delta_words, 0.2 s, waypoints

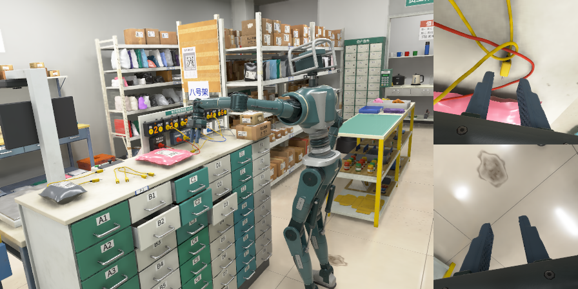R 734 931 2203, 1 100 0, -91 1 -41, 34. L -151 403 1754, -20 95 -26, 77 -2 -64, 30. Base. Camera 1515, -1 24 97, 100 6 0

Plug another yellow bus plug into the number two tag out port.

R right 0 L left 6 down 16 near 8 tipaway 0 close 9 B500500500
